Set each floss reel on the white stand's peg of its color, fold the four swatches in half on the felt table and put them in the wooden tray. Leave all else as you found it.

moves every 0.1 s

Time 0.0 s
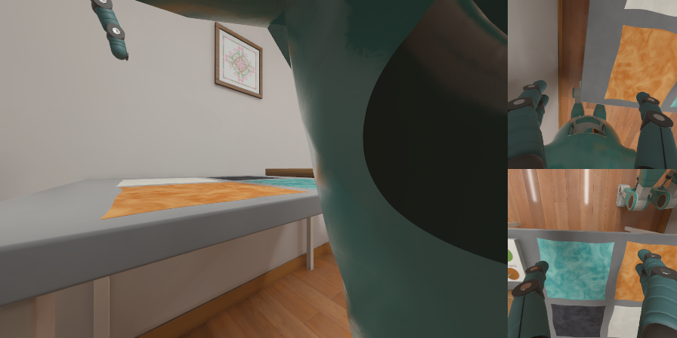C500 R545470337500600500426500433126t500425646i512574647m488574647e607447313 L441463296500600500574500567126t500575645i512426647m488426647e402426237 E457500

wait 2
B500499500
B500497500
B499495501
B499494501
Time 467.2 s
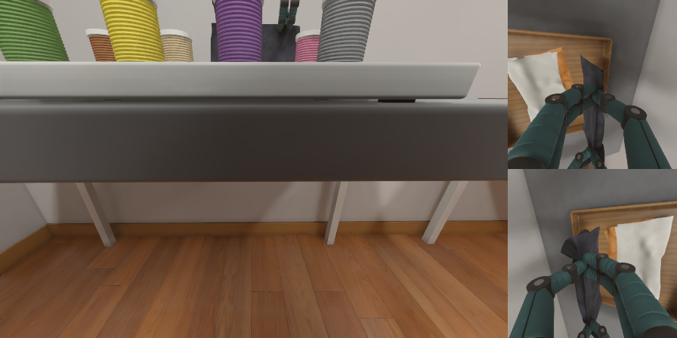C522 R520457383500595531500531405000t500483643i512495644m488495644e560431309 L482458385500595531501469595000t500508646i512498647m488498646e443431310 E500523

R500513504501500500500 L499513504
R500513505 L499513505
R500513505 L499513504501500500500
R500514505501500500500 L499514504
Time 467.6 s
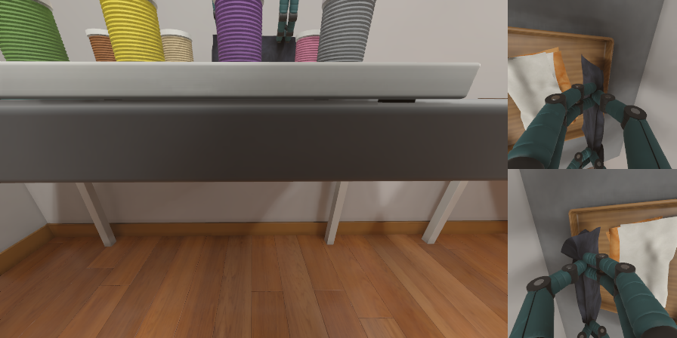C522 R520463385501595532500532405000t500483643i512495644m488495644e561434310 L482463387500595532501468595000t500508646i512498647m488498646e441434311 E500523

R500514504 L499513504501499499500
R501513504501499501500 L499513504
R500513502 L499514503501500500500
R500513500501500500500 L499514500
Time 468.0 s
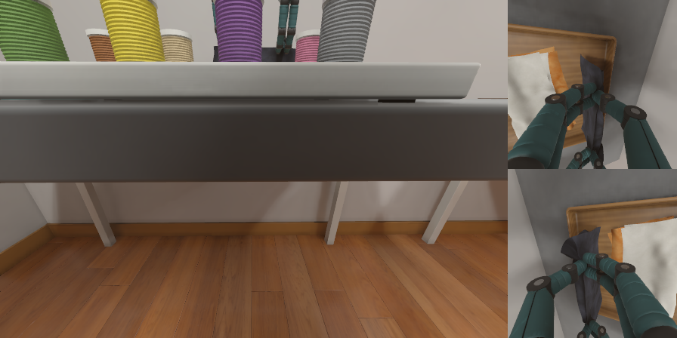C522 R520469387500594533501533406000t500483643i512495644m488495644e563437311 L481469388500594533500467594000t500508646i512498647m488498646e438437312 E500523

R500513497 L499512496501499500500
R500512493 L499511493
R501510490 L499509491
R501508489 L499508489
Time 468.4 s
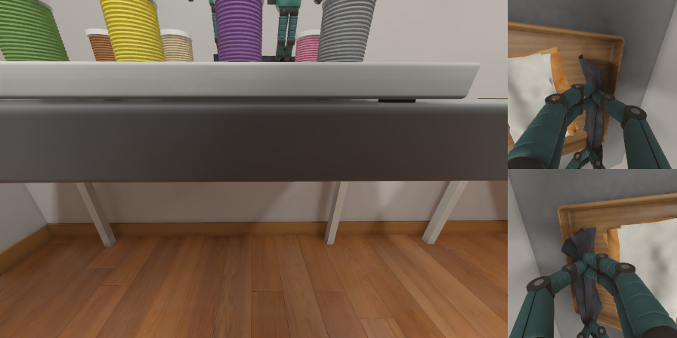C522 R520474384500594534501534406000t500483643i512495644m488495644e568439311 L481474386500594534500466594000t500508646i512498647m488498646e433439312 E500523

R501507488 L499508488500500500500
R501507488 L499507488
R501508488 L499507488
R501508488 L499508488
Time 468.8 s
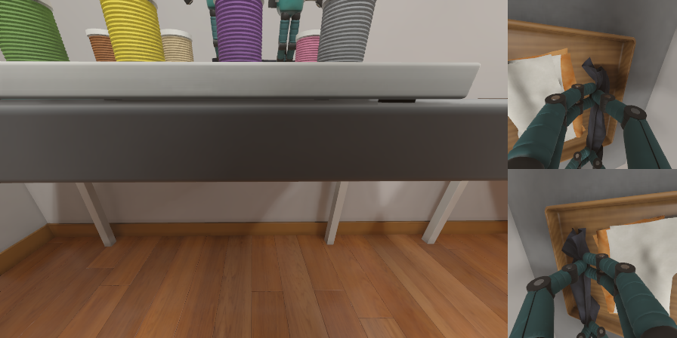C522 R520478379500594534501534406000t500483643i512495644m488495644e574441310 L481478380500594535500465594000t500508646i512498647m488498646e427441312 E500523

R501508488 L499508488
R501508488 L499507488
R501508488 L500508488
R501508488 L499508489
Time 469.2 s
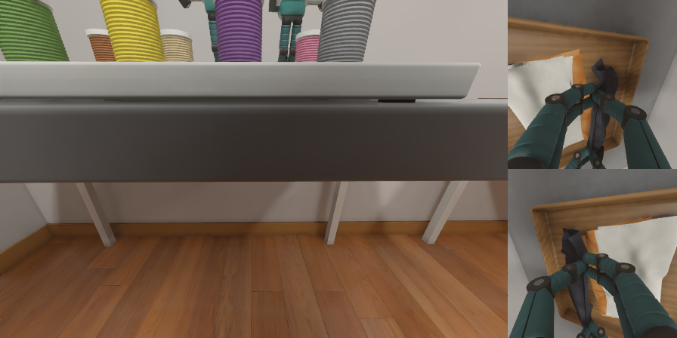C522 R520481374500594534501534406000t500483643i512495644m488495644e578442310 L481481375500594535500465594000t500508646i512498647m488498646e423442311 E500523

R501508488 L499508489
R501509488 L499508489
R502509489 L500509490
R502509490 L500509490
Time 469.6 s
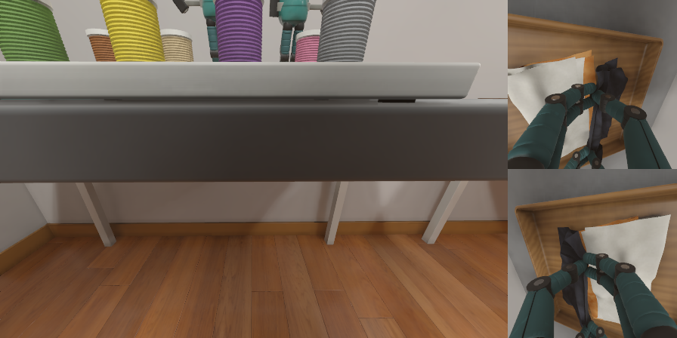C522 R520484370500594534501534406000t500483643i512495644m488495644e582444309 L481485371500594534500466594000t500508646i512498647m488498646e419444311 E500523

R501509490 L499510490
R501510490 L499509491
R501508492 L499508493
R501507494 L499507494
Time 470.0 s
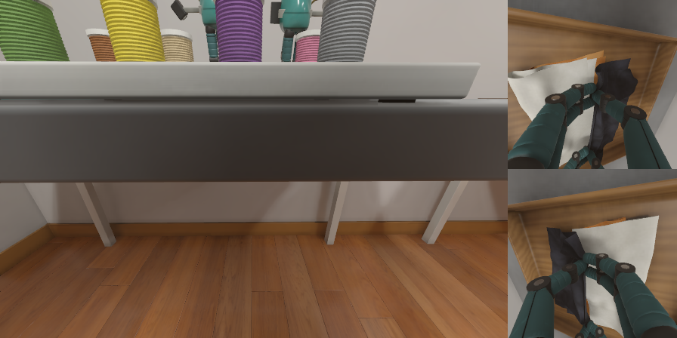C522 R520489365500594534501534406000t500483643i512495644m488495644e584445309 L481489367500594534500466594000t500508646i512498647m488498646e417445310 E500523

R501505495 L499505495
R501503497 L499503497
R501501498
R501501499
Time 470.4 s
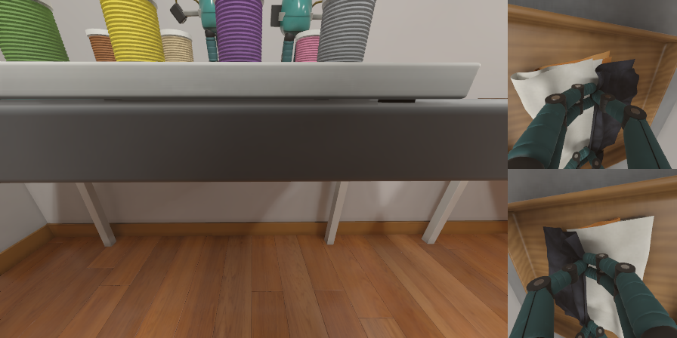C522 R520490364500594534501534406000t500483643i512495644m488495644e585446308 L481491365500594534500466594000t500508646i512498647m488498646e416446310 E500523

L499500500
hold
hold
hold
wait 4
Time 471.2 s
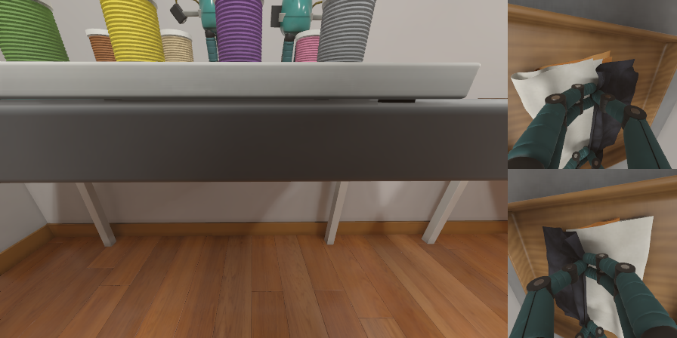C522 R520491363500594534501534406000t500483643i512495644m488495644e585446308 L481491365500594534500466594000t500508646i512498647m488498646e416446310 E500523

hold
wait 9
R501499499499500500500t500513495i500491495m500491495 L499499499t500481489i500516492m500512493
R501498498498500500500t500505498i500504499m500504499 L499499497498500501500t500493494i500503496m500501497
R500498497498500500500t500495501i500522502m500522502 L499498497497500501500t500510499i500485499m500485500
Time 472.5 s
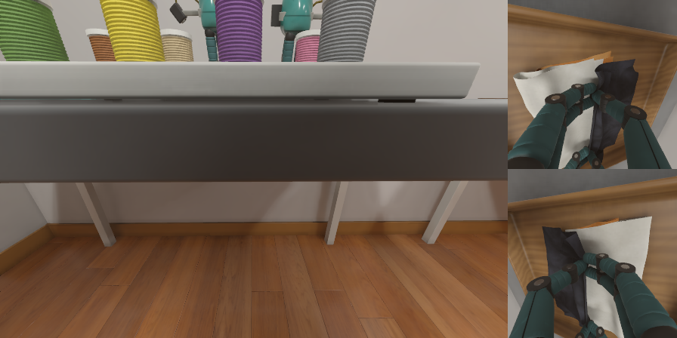C522 R520490363500594533501533406000t500483643i512495644m488495644e585446308 L481491365500594534500466594000t500508645i512498647m488497646e416446310 E500523

R500499497497500500500t500489503i500528503m500529503 L499498497497499500500t500519500i500478500m500477501
R500498497497500500500t500488503i500526503m500526503 L500498497t500520502i500476501m500478502
R500498497498500500500i500515501m500515501 L500499497498500500500t500512501i500486501m500487501
R499499497498500500500m500506500 L501499497497501500500t500504500i500495500m500495500
